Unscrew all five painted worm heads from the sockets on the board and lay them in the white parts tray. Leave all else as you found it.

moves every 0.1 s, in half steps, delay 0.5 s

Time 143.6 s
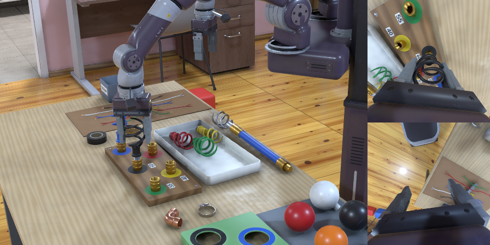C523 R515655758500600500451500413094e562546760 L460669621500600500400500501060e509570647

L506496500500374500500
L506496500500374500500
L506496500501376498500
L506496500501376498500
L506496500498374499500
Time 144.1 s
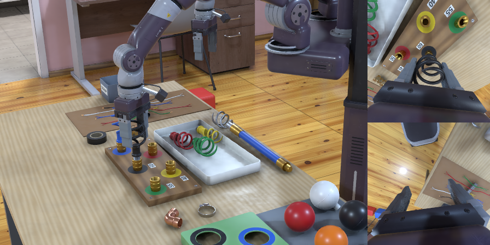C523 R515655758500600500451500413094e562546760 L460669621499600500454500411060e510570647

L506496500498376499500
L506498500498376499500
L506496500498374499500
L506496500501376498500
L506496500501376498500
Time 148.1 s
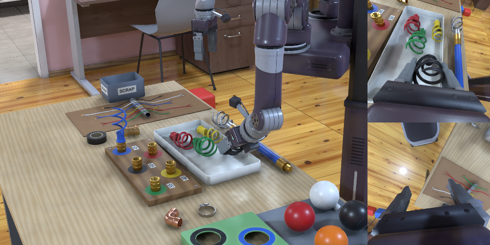C523 R515655758500600500451500413094e563546760 L526683634465564568589500546060e551579610

hold
L503496499
L503496499
L504482495
L505464491496500499500
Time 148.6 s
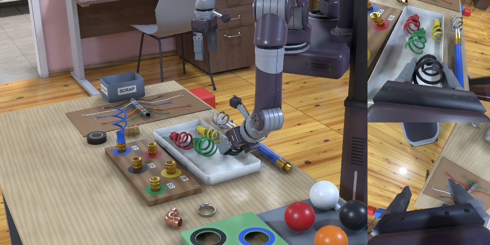C523 R515655758500600500451500413094e563546760 L526683634465564568589500546060e551579610

L496440488485506501500
L482424490473516505500
L453434503457542519500
L425452514444568533500
L412466520439584536500
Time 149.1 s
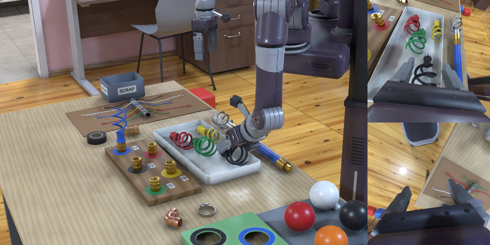C523 R515655758500600500451500413094e563546760 L526681633465564568589500546072e551577610

L411468520436594533503
L412468520438598527500
L413464519442602520500
L409462519447606513500
L409464519453606507500
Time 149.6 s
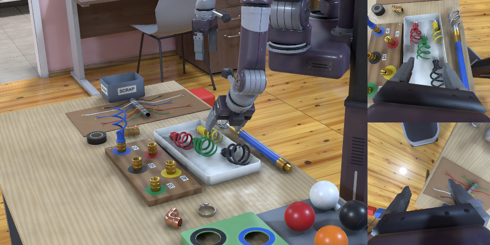C523 R516655758500600500451500413094e563546760 L517666632473580554596522516072e544556624

L406464520461610501500
L407466523469610498503
L407474525479610499500
L404484528489608501500
L400492531496608501500
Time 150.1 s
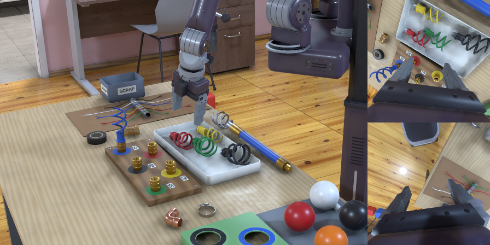C523 R515655758500600500451500413094e563546760 L494658637490597521561523424075e530544648

L403500530499608502500
L414510527501610503500
L433520523502610501500
L459534515502610501500
L485546506501608503500
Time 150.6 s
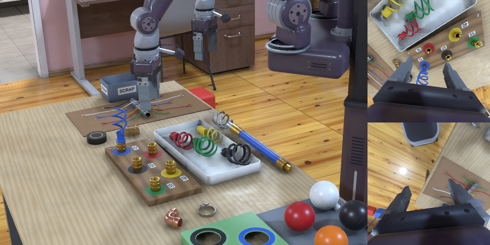C523 R515655758500600500451500413094e563546760 L468651644499600500466500406078e517547661

L499552502501608503500
L504552499502608501500
L504550499502608501500
L503548499502606501500
L504538501499590502500
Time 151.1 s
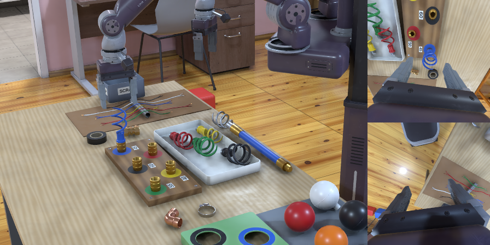C523 R515655758500600500451500413094e563546760 L447655650500600500402500478078e505561664

L502524501499568502500
L504508501500538500500
hold
hold
hold
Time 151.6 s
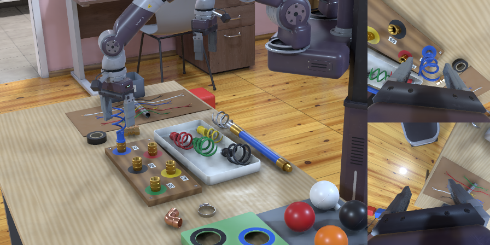C523 R515655758500600500451500413094e563546760 L447668650501600501428500570078e501570663

L506500502499498502460
L508500501501498503460
L506498500502496501470
L507498498500486500500
L507498498500446500500
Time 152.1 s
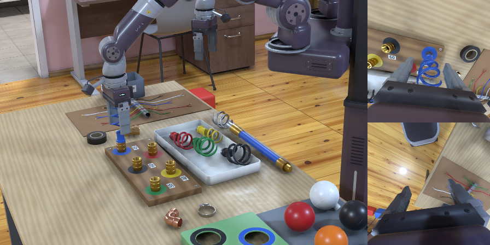C523 R515655758500600500451500413094e563546760 L447672650500600500455500589078e500572663

L507496498500404500500
L507496498501380498500
L507496498500376500500
L507496498500374500500
L507496498500376500500
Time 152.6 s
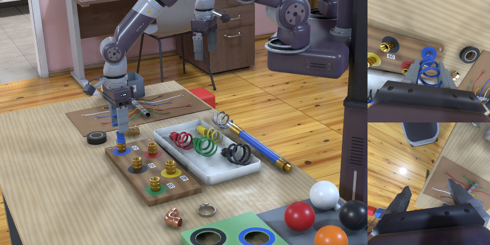C523 R515655758501600500451500413094e563546760 L447672650499600500451500587043e501572663

L507496498500376500500
L507496498500376500500
L507496498500374500500
L507496498500376500500
L507496498500376500500
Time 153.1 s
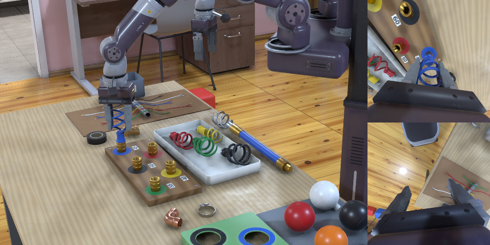C523 R515655758501600500451500413094e563546760 L447672650499600500400499506043e501572664

L507496498499376502500
Re497504501 L507496498499376502500e497494497
L507496498499376502500
L507496498497378501500
L507496498498376499500
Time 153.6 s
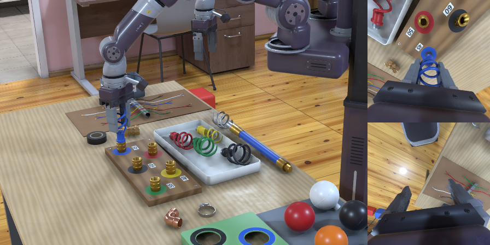C523 R515655758500600500451500413094e563546760 L447672650500600500450500413043e501572663

L507496498498376499500
L509496499498376499500
L509494499498376499500
L509494499498376499500
L509492499499376497500
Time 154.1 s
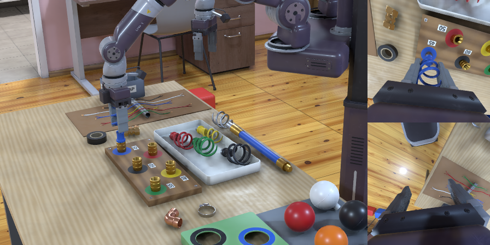C523 R515655758501600500451500413094e563546760 L447672650500600501556501417043e500571663

L509492499499374497500
L509490499499378497500
L509490499499386497500
L509490499499424497500
hold
